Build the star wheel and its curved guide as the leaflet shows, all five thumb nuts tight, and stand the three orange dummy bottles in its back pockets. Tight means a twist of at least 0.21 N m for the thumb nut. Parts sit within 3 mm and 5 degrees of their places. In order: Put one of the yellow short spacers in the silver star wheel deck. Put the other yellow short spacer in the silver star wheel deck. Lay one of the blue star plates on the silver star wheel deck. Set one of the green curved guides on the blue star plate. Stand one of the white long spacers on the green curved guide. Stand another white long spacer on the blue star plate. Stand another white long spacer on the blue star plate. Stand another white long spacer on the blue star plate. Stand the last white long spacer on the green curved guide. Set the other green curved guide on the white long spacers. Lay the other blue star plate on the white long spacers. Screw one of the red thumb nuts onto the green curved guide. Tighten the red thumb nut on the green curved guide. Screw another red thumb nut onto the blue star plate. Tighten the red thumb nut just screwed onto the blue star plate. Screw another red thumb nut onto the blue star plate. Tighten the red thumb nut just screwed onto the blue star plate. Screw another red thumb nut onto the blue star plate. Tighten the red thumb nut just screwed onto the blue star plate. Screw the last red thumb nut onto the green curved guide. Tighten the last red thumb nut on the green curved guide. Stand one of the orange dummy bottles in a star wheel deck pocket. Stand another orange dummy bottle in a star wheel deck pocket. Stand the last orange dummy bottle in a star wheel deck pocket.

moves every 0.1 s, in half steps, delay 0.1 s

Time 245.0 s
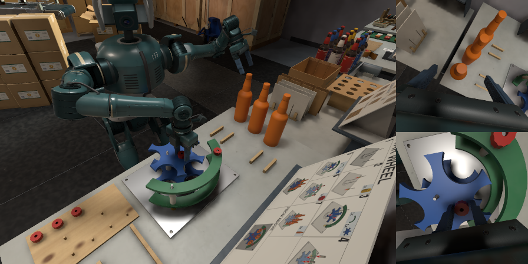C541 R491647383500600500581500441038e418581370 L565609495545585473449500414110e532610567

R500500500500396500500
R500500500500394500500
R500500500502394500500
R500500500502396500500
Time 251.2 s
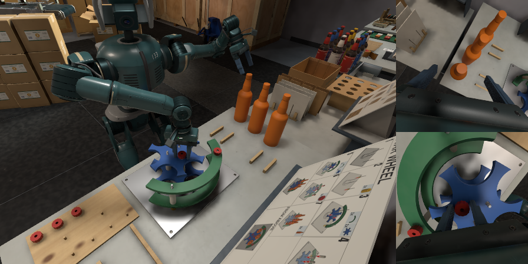C541 R491648384500600500400500504038e420570374 L565609495545585473449500414110e532610567

R500500500500396500500
R500500500500394500500e499512494
R500500500500394500500
R500500500500394500500
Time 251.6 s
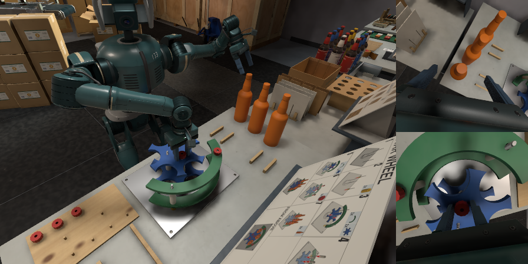C541 R491648383500600500426500432038e419574372 L565609495545585473449500414110e532610567

R500502500500394500500
R500500500500396500500
R500500500502396500500
R500500500502394500500
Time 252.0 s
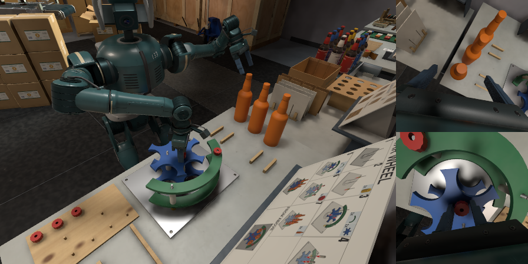C541 R491648383500600499486499401038e418577371 L565609495545585473449500414110e532610567

R500500500500394500500e500508498
R500500500500394500500
R502498500500394500500
R500500500500402500500
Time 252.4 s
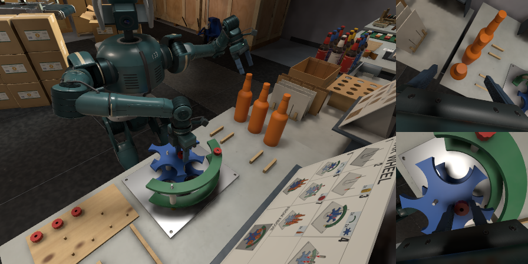C541 R491648384500600500568500427038e418580370 L565609495545585473449500414110e532610567

R500502500500440500500
R500500500500478500500
hold
hold
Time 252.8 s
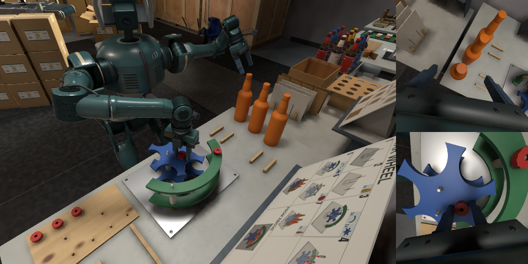C541 R491648383500600499594500466038e418582369 L565609495545585473449500414110e532610567

R500500500500500500462
hold
hold
hold
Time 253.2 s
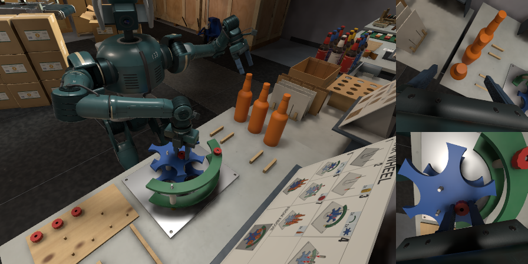C541 R491648384500600500594500466029e418582369 L565609495545585473449500414110e532610567

R500500500500508500500
R500500500500546500500
R500500500500588500500e501486504
R502500500500608500500
